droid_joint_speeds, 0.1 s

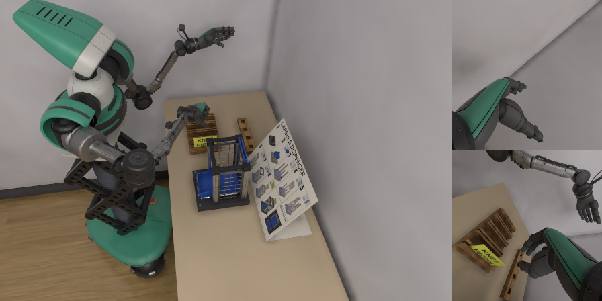R joints 92 31 -98 109 85 -33 -37, 432 105 199, 45 22 -87, -30 95 9, 18, tips 14 31 124, 23 64 125, 6 63 125, -10 40 66, -21 39 60. L joints 10 13 29 132 15 -43 85, 502 418 439, 94 -32 10, -30 -94 -17, 96, tips 15 12 123, 21 -106 124, 4 -106 125, -13 -107 122, -28 -104 102. Torso joints 316. Base. Camera 589 -945 1209, -3 66 -75, 100 8 3

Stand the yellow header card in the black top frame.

[-0.37, -0.06, -0.17, -0.19, -0.35, 0.26, -0.05, 0.82, 0.000, 0.000, 0.000, 0.000, 0.000, 0.000, 0.000, 0.000, 0.000, 0.000, 0.000, 0.000, 0.000, 0.000, 0.000, 0.00, 0.00, 0.00, 0.00, 0.00, 0.00, 0.00, 0.00, 0.000, 0.000, 0.000, 0.000, 0.000, 0.000, 0.000, 0.000, 0.000, 0.000, 0.000, 0.000, 0.000, 0.000, 0.000, 0.001, 0.000, 0.000, 0.00]
